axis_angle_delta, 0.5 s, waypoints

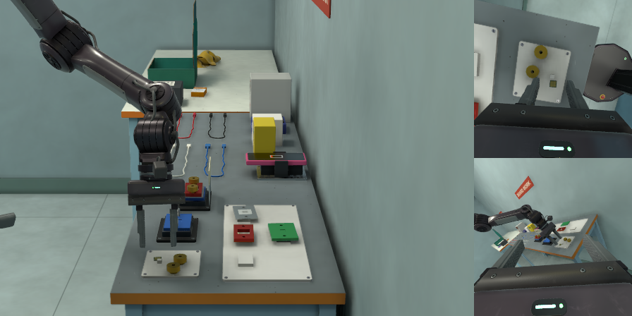R 307 -184 249, 51 86 -7, 76 -49 -44, 110. L 439 173 41, 10 -26 -96, -93 -37 0, 49. Base. Camera 963 -1161 651, -25 92 -29, 96 26 0

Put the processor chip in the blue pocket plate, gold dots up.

right position: -0.1 0.0 0.1
left position: 0.0 -0.3 -0.6; rotation: -0.33 -0.95 0.02 0.4; gripper: 3.2
base: 0.0 0.0 0.0
